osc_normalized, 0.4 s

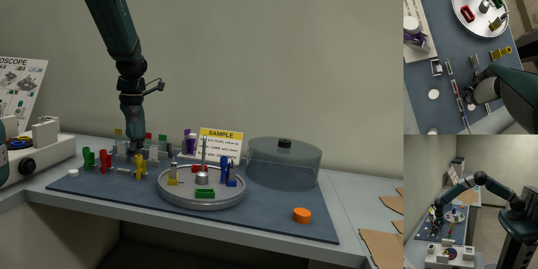R 645 -180 45, 59 11 -80, -78 -15 -60, 0, tips 19 45 119, 20 42 64, 4 44 117. Base. Camera -186 -270 313, 96 -12 -26, -10 -99 7

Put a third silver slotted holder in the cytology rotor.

[-0.008, 0.000, 0.055, 0.000, 0.000, 0.014, 1.00, 0.011, 0.033, -0.011, 0.000, 0.000, 0.000, 0.005, 0.014, -0.007, 0.000, 0.000, 0.000]
